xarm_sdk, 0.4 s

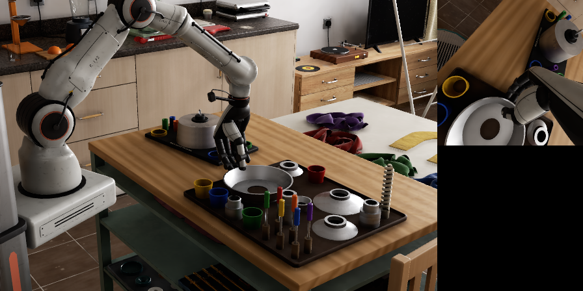R 583 -239 922, -22 -49 -84, 34 77 -54, 26, tips 21 43 176, 30 90 178, 6 90 178, -18 91 173, -40 94 155. Base. Camera -938 -1165 1703, 78 51 -37, 55 -84 0
arm.set_servo_cartesian([582.9, -239.3, 922.2, -147.5, -0.5, 156.2])
arm.set_gripper_position(163)
arm.move_thumb(21.1, 42.9, 176.5)
arm.move_index(29.7, 90.4, 178.1)
arm.move_middle(5.8, 90.3, 177.8)
arm.move_ring(-17.6, 91.1, 172.8)
arm.move_little(-39.5, 94.0, 155.1)
base.move(0.0, 0.0, 0.0)

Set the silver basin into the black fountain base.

arm.set_servo_cartesian([583.6, -238.6, 914.4, -147.7, -0.3, 156.3])
arm.move_thumb(21.8, 42.4, 176.7)
arm.move_index(29.7, 90.5, 177.6)
arm.move_middle(5.8, 90.6, 177.7)
arm.move_ring(-17.7, 91.0, 172.8)
arm.move_little(-39.4, 93.9, 155.1)
base.move(-0.2, -0.1, 0.0)
